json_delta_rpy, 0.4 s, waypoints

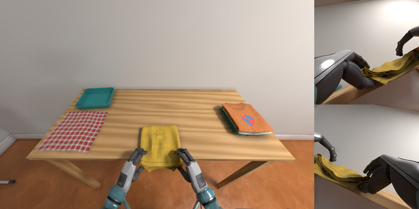R 370 -88 23, 74 50 -46, 53 -1 85, 35, tips 15 22 124, 21 73 125, 4 72 125. L 371 58 21, 73 -50 -46, -53 1 -85, 36, tips 15 -21 124, 21 -73 125, 4 -72 125. Base. Head 0 43. Camera 174 0 530, 73 0 -68, 0 -100 0

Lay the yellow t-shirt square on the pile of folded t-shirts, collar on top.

{"right": {"position": {"x": -3.7, "y": -0.1, "z": -3.1}, "grip": 0.25, "thumb": {"thumb_x": 0.1, "thumb_y": 6.3, "thumb_z": 0.0}, "index": {"index_x": 0.0, "index_y": -5.9, "index_z": 0.0}, "middle": {"middle_x": 0.0, "middle_y": -5.9, "middle_z": 0.0}}, "left": {"position": {"x": -4.3, "y": 0.0, "z": -2.6}, "grip": 0.26, "thumb": {"thumb_x": 0.1, "thumb_y": -6.2, "thumb_z": 0.0}, "index": {"index_x": 0.0, "index_y": 5.9, "index_z": 0.0}, "middle": {"middle_x": 0.0, "middle_y": 5.9, "middle_z": 0.0}}, "base": {"forward": -0.2, "left": 0.0, "turn_left": 0.0}}
